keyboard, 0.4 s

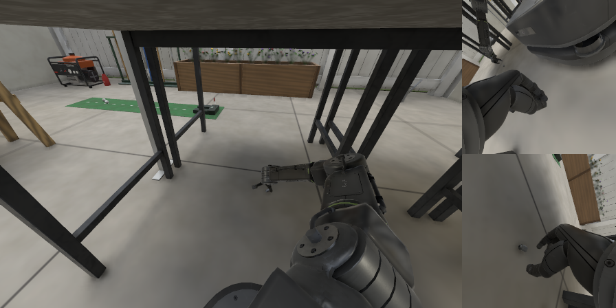R 204 635 606, 35 94 2, -7 0 100, 24, tips 13 14 104, 13 64 105, 5 37 62, -8 33 56, -18 33 50. L -351 547 -4, 0 100 0, -91 0 -42, 0, tips 13 -35 104, 20 -42 105, 5 -42 105, -8 -34 51, -18 -34 47. Base. Head -45 35. Camera 704, 0 57 82, 100 0 0

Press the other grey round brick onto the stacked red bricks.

R> d1 f7 w12 i1 q7 l9
